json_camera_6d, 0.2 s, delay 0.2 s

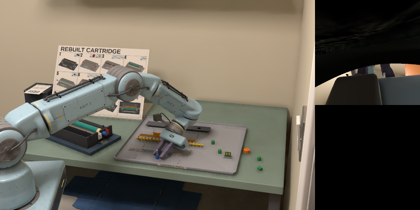R 0 166 1543, -58 73 -35, 71 25 -66, 22. Base. Camera 1529, -2 -93 -37
{"arm": {"position": [0.000, 0.166, 1.543], "rotation": [0.398, 0.631, 0.666, 0.707, 0.252, -0.661], "gripper": 0.022}, "base": [0.000, 0.000, 0.000]}

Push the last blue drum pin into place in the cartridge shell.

{"arm": {"position": [0.000, 0.166, 1.543], "rotation": [0.399, 0.630, 0.666, 0.707, 0.251, -0.661], "gripper": 0.008}, "base": [0.000, 0.000, 0.000]}
